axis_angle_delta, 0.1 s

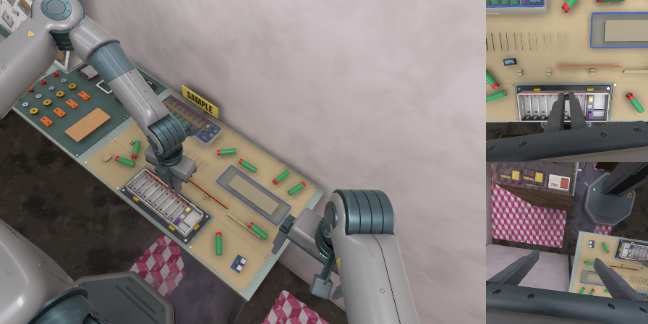R 420 -433 303, 0 0 -100, 0 100 0, 128. L 472 -17 66, 1 0 -100, 14 -99 0, 11. Base. Camera 174 -385 949, 47 25 -84, 60 -80 9

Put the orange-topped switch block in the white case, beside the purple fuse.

right position: 0.0 0.0 0.0; rotation: 0.82 -0.57 -0.03 0.1
left position: -3.4 -5.1 -0.9; rotation: -0.02 0.05 -1.00 6.7; gripper: 0.6
base: 0.0 0.0 0.0
